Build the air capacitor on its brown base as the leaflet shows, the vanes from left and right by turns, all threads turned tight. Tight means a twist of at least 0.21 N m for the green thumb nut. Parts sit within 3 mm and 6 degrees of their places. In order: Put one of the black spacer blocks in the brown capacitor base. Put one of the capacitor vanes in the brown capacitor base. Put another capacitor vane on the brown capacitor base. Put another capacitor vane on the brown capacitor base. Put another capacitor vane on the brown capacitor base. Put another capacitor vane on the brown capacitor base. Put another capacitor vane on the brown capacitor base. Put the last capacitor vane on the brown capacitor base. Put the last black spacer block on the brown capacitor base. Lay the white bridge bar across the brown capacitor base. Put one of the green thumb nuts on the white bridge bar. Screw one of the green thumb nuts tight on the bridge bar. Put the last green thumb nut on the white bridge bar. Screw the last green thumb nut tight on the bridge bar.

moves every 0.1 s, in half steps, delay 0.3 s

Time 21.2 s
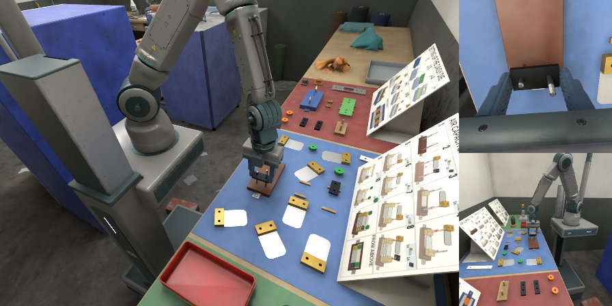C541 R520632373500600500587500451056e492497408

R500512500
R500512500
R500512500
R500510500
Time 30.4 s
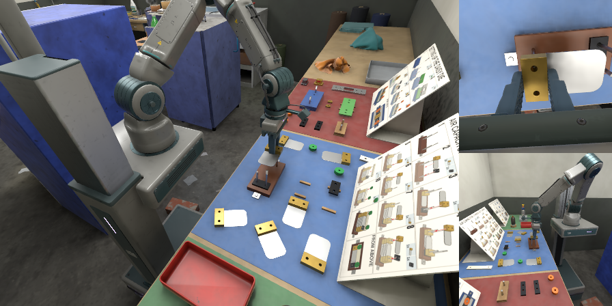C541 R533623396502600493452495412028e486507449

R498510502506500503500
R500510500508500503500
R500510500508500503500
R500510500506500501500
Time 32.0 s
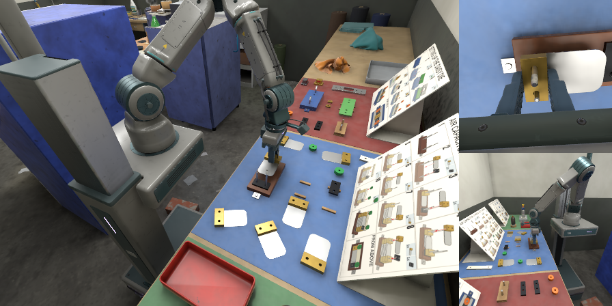C541 R533633396500600500452500412028e494512444

R500510500e506510503
R500510500e506508501
R498510500e508508499
R498510500
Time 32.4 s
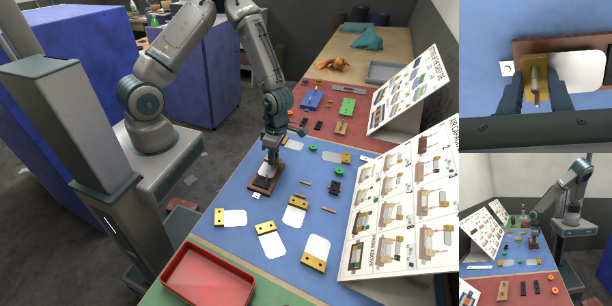C541 R533636396500600500452500412028e496513444

R500510500
R500510500
R500508500
hold
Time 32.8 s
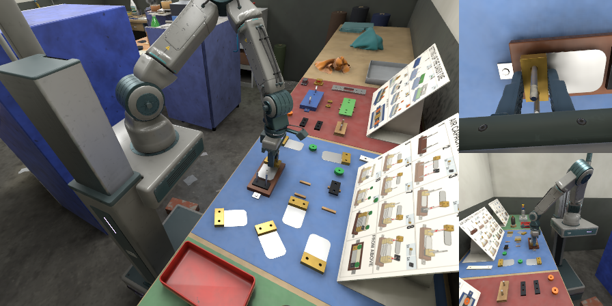C541 R533638396500600500452500412028e497515444

hold
R500498500
hold
hold
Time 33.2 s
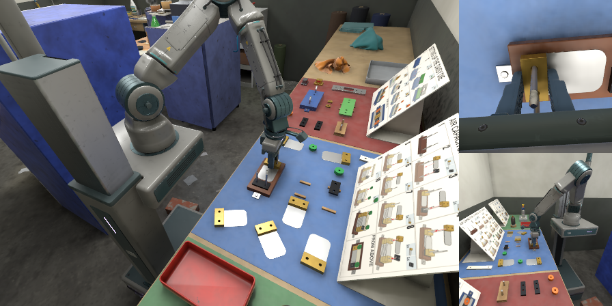C541 R533640396500600500452500412028e498516444

hold
R500500500500500500514
hold
hold
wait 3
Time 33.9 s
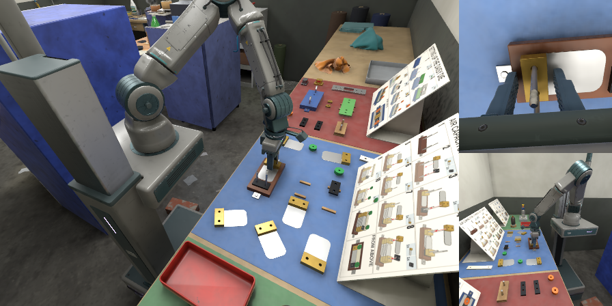C541 R533640396500600500452500412042e498516444

R500480500
R500454500
R498422500
R494404497
R481402481500510500500e443450501
R464416460500520500503
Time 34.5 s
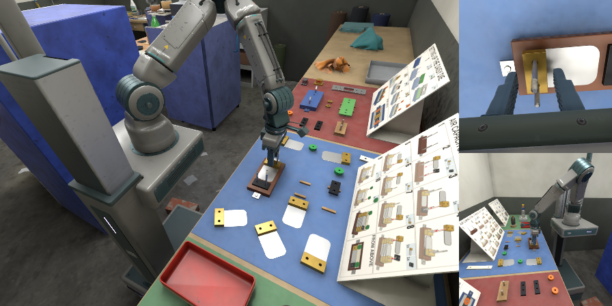C541 R533633396500600500452500412042e496513444

R445456439500536500500
R429498424502548502500
R424526417502554502500e532506465
R426536417500556500500e543514460
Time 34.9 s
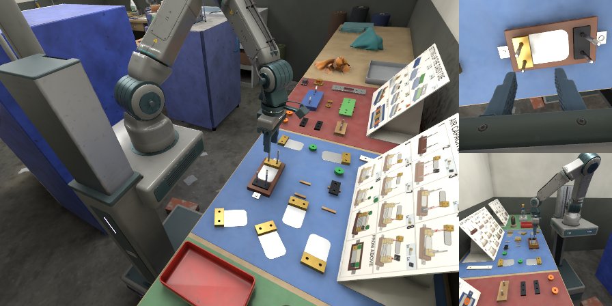C541 R528614390501600500443500418045e484502444

R426542419498556500500e551520449
R425546421500556502500e556524438
R427548422500554502500e560530427
R429548422500554500500e560534418
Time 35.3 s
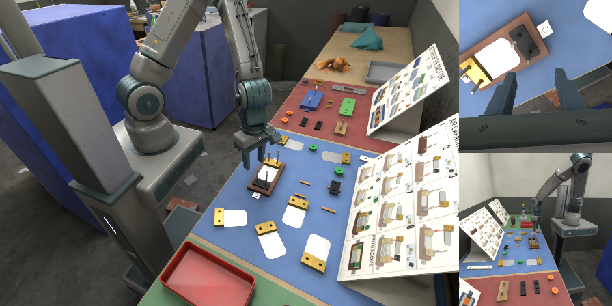C541 R512620373501600500416501446045e488501436

R429546426500548500500e555538411
R432544429500540500500e549538409
R446534445498524500500
R464522462498510500500
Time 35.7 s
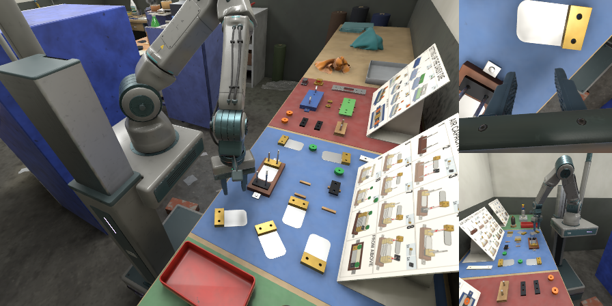C541 R497630357500600500401500484045e501507420

R483510481
R495504495
R500500500500500500500
hold
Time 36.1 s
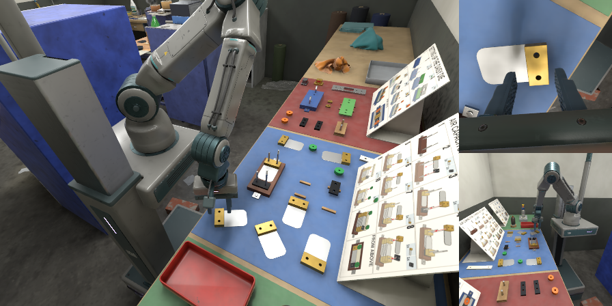C541 R487636346500600500400500499045e508514404

R500502500
R500516500
R498530498
R498532498
R500528500
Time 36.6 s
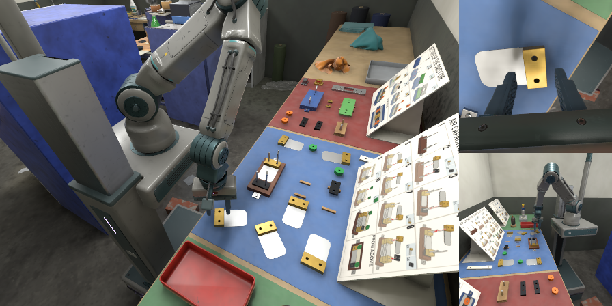C541 R487637346500600500400500499045e509514402

R500516500500498500500
hold
R500500500500500500500
R500500500500500500470
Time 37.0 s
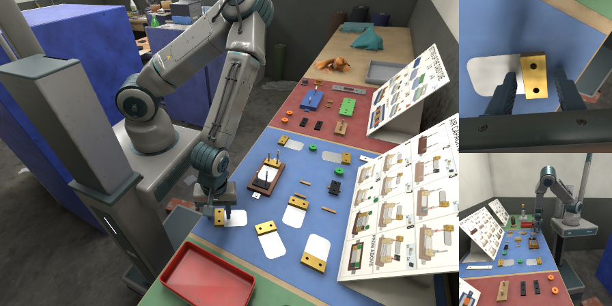C541 R486643346500600500400500499045e512519399

hold
hold
hold
hold
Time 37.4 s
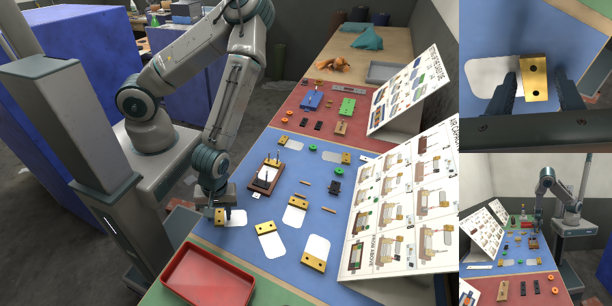C541 R486644346500600500400500499040e512520399

hold
R502478502
R505454505500498500500
R523436520498480500500
R541428535498458498500e452442575
R554430543498442498500e443442578
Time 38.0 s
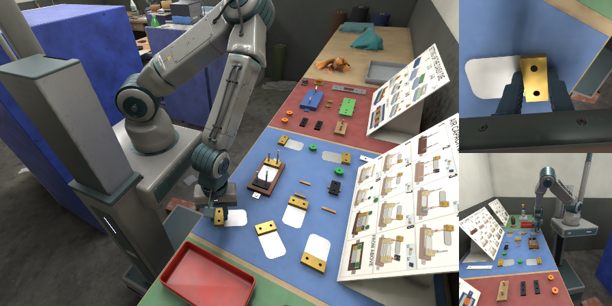C541 R487642346500600500400500499028e511519399

R556436545498434498500e439446565
R559444548499430496500e439452555
R563450550499430496500e440458545
R567460553501430496500e450468535
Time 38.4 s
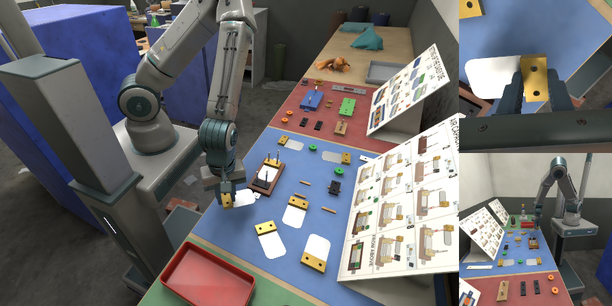C541 R494628352501600499404501472028e501506413

R568472555501434496500
R563488552501452496500
R556500545500470498500
R539508533
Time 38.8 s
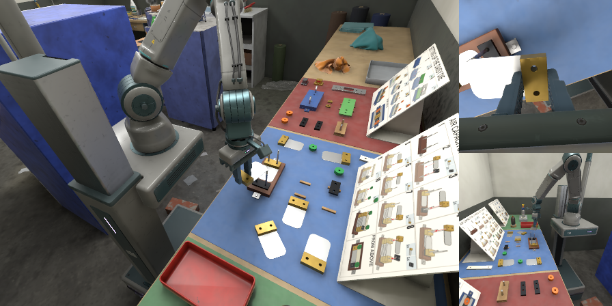C541 R507617362505600500431503428028e489497423

R527508520
R513504510500500498500
hold
R500500500
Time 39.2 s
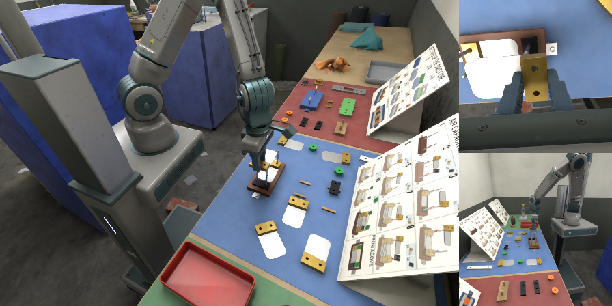C541 R519617372506600501451504413028e487497428

hold
hold
R500504500
R500508500
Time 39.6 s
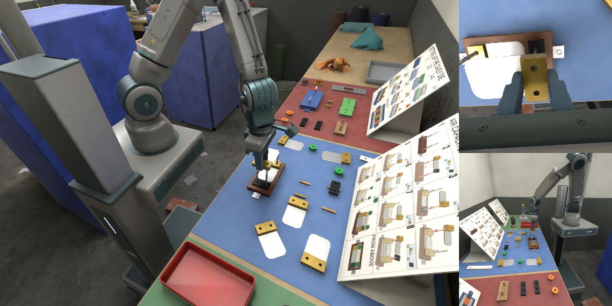C541 R520618373506600502451504413028e488498428

R500510502
R498510502
R498510502
R500510500
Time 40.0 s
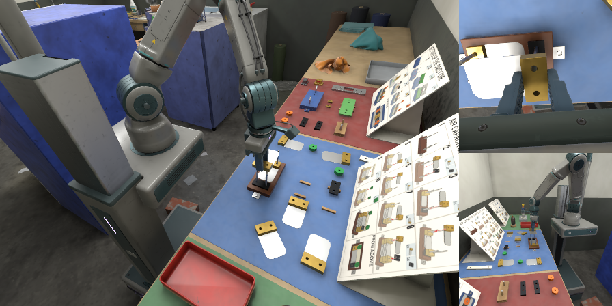C541 R521619373506600501451504413028e488498428

R500510500
R500510500
R498510500
R498510500
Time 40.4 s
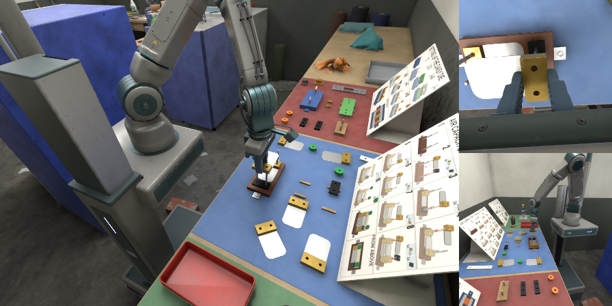C541 R520621374506600502451504413028e490499428

R498510500
R498512500
R498512500
R498510500499500504500
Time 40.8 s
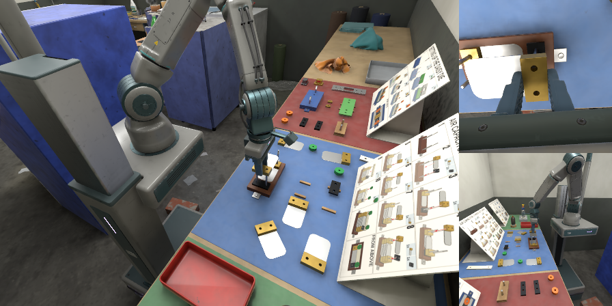C541 R520624373507600501451504413028e491500427

R498510500499500508500
R500510500499500508500
R502510500497500508500
R502510500497500506500
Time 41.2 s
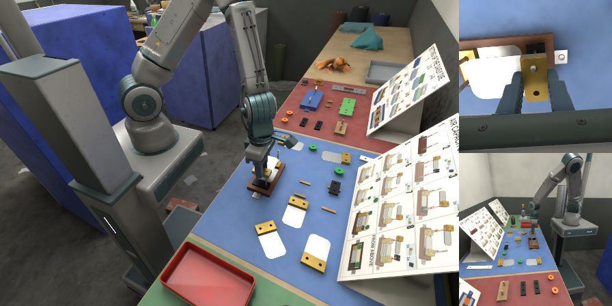C541 R520626373505600501451504413028e493502426

R500510502e511514510
R500510500e508510501
R500510500e507508497
R500510500e507506497
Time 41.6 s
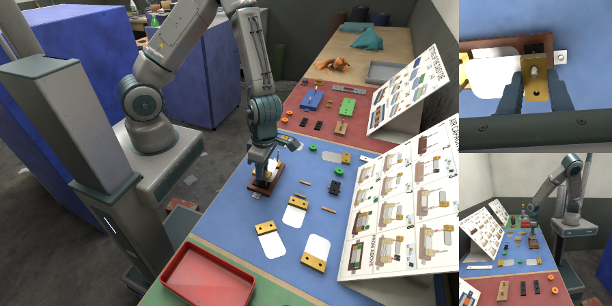C541 R520629374500600500451500413028e497506429

R500510500e507506497
R500510500e507506495
R500510500e507506495
R500510500e507506495
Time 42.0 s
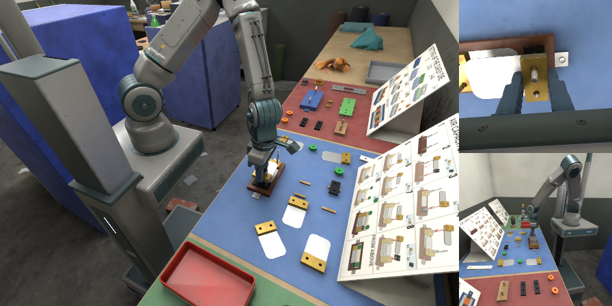C541 R520631374500600500451499413028e498508429

R498510500e507506497
R500510500
R500510500
R500510500
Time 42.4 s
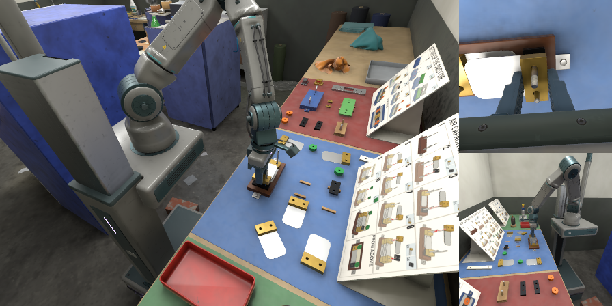C541 R520634374500600500451500413028e500509428

R500510500
R500510500
R500510500
R500508500
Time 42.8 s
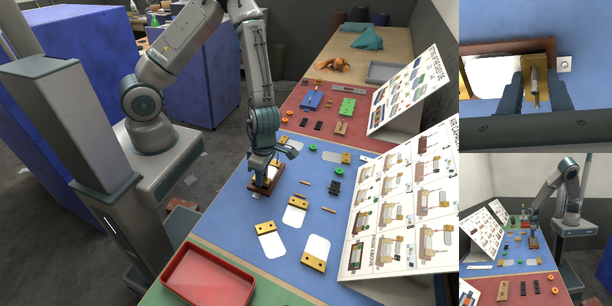C541 R520636374500600500451500413028e501510428

hold
hold
R500502500500500500514
hold
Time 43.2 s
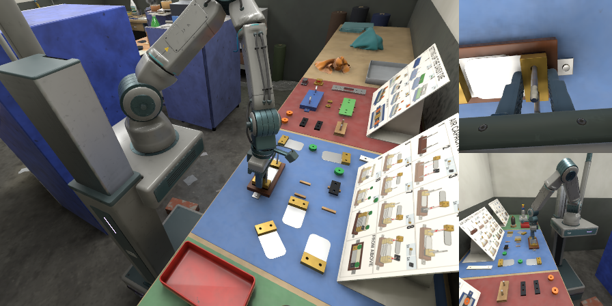C541 R520638374500600500451500413028e503512427

hold
hold
hold
hold
R500478500
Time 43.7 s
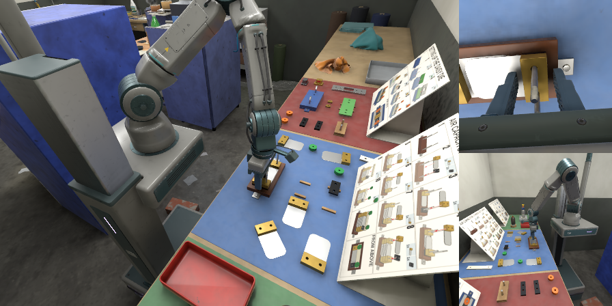C541 R520638374500600500451500413042e503512427

R502450498
R514426490
R532426477
R559468459e519518493
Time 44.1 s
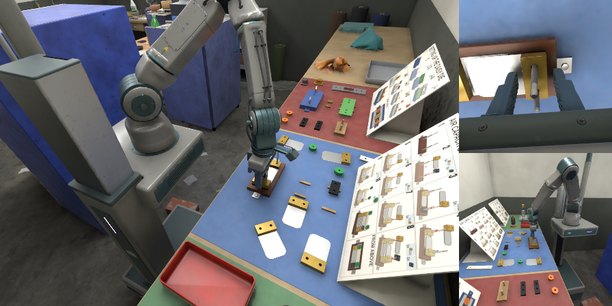C541 R521635373500600500451500413042e502511427

R582520444500498500495e561558473
R589552439e578578458
R582556442
R564544455
